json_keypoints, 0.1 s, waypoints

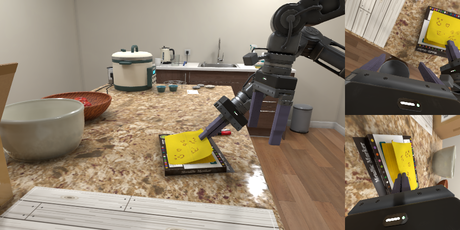R 663 -42 60, 71 20 -68, 66 18 73, 2. L 513 120 155, 10 3 -99, 26 -96 0, 110. Camera 651 741 383, 14 -94 -30, -99 -15 1
{"right": {"points": [577.9, -65.2, 141.6, 655.4, -43.7, 51.9, 669.7, -39.9, 67.7]}, "left": {"points": [501.1, 116.2, 274.8, 530.1, 57.1, 155.2, 495.7, 182.4, 155.6]}}

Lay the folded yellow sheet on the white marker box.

{"right": {"points": [577.7, -63.6, 141.7, 644.4, -46.5, 39.8, 680.5, -36.8, 79.7]}, "left": {"points": [500.9, 115.9, 274.4, 529.5, 56.5, 154.8, 496.3, 182.3, 155.2]}}
